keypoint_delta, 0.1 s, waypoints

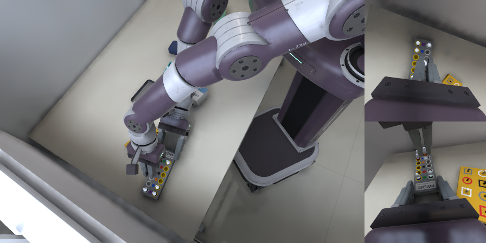R -163 702 260, -34 45 -83, -92 0 38, 60. L -205 658 186, -15 93 -34, -93 -1 38, 10. Camera 722, -14 87 47, 99 16 0

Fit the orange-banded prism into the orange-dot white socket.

R501504500492503505511503498 L491514494504501500495501503
